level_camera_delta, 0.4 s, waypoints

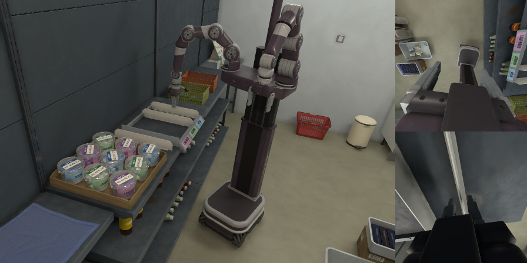R -89 833 1862, 0 100 0, 30 0 96, 30. L 354 563 1319, 0 100 0, -80 0 60, 94. Base. Camera 905, 4 49 87, 100 -9 0

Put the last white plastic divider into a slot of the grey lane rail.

R501430501500500500500 L501500501500500500500 B502500500
